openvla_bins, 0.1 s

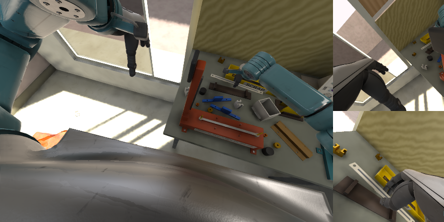R 347 -141 620, 8 47 88, 47 -79 38, 15, tips 15 30 125, 24 61 125, 6 60 125. L -77 -155 354, 0 43 90, -24 88 -42, 96, tips 15 12 123, 21 -106 124, 4 -106 125. Base. Camera 1360, 0 -43 -90

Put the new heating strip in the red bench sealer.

126 133 113 128 124 124 1 128 128 128 128 128 128 128 128 128 128 128 128 128 128 128 255 128 128 128 128 128 128 128 128 128 128 128 128
